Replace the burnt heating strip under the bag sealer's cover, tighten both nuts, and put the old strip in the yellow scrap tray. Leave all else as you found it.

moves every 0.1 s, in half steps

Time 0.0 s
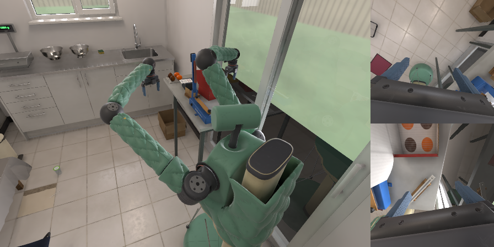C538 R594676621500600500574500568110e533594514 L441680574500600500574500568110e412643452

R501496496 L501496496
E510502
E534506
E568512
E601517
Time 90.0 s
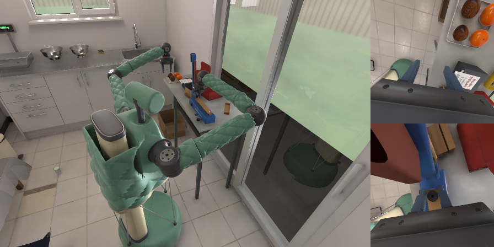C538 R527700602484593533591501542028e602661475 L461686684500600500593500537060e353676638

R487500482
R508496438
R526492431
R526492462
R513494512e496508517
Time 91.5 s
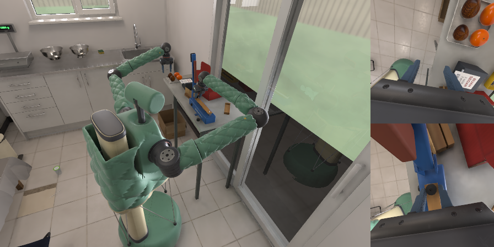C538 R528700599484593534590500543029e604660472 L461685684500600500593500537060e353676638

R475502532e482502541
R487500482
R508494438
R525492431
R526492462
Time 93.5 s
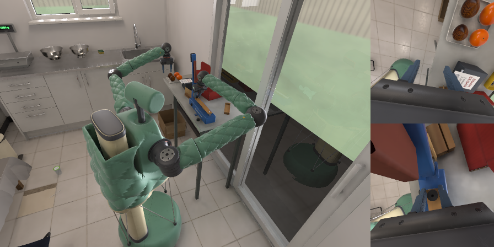C538 R527701600483593534591501542030e603661474 L462685684499600500593500537060e354676638

R504500499
R497500503
R490500501
R494500484
R504496465e509500479
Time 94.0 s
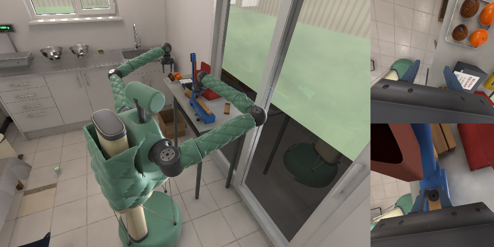C538 R527701600484593534591500542029e603661475 L462686684499600500593501537060e354676638

R516494455e512502471
R518494459e512506474
R514496480
R509498508
R496500532
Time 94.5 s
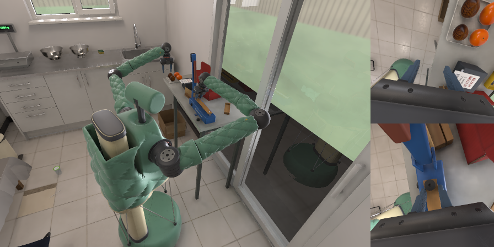C538 R530701595484593534591500542030e605661469 L461685684500600500593500537060e353676638

R484498543
R481498537
R483500517
R494498487
R506496464e509502482
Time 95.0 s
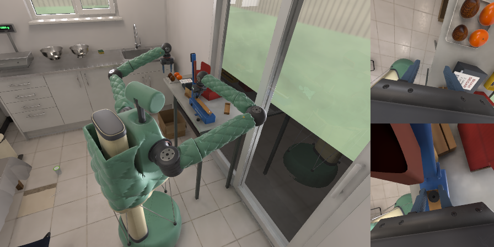C538 R527702600484593534591500542029e603661475 L462686685499600500593501537060e354676638

R515494450e515504469
R518494456e514506473
R516494479
R508496504
R494498521
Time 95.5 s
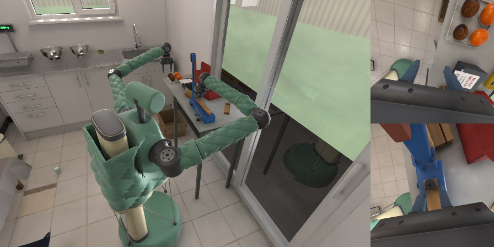C538 R530701594484593534591500542029e605661469 L462685684500600500593500537060e353676638

R485500523
R489498518
R495498504500500500487
hold
hold
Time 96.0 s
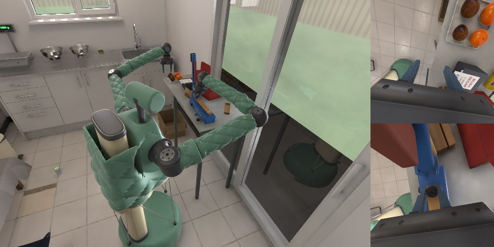C538 R528701598484593534591500542025e604661472 L462685684500600500593500537060e353676638

hold
R502496496500504500500
R502496496500520500500
R502496496500538500500
R502496496500550500500e484464509
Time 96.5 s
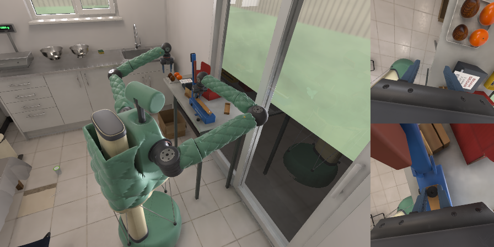C538 R528701598488593535595500531025e603659472 L462685684499600500593500537060e353676638

R502496496500552500500
R502496496500546500500
R500496497500536500500
R500496497500520500500
hold
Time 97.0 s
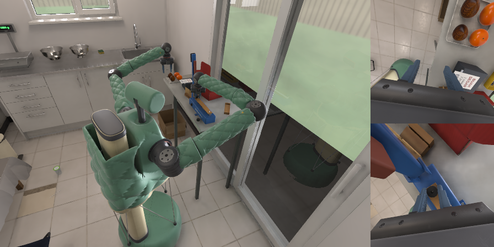C538 R528701598500593537600500499025e600651473 L462685684499600500593501537060e354676638

hold
R499496496500504500500
R499496496500518500500e489488512
R500496497500530500500
R500496497500532500500
